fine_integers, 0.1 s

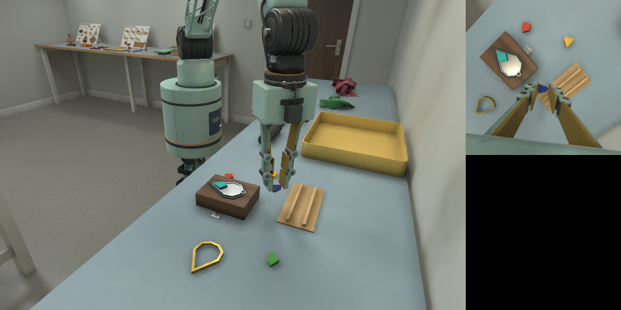R 607 -548 88, 2 -1 -100, 75 66 1, 29. Camera 759 -1137 462, -38 81 -46, 90 43 2
60658,-54789,8782,12824,28505,21,2889

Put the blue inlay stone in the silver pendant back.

57798,-55304,9182,8247,30306,-86,2669
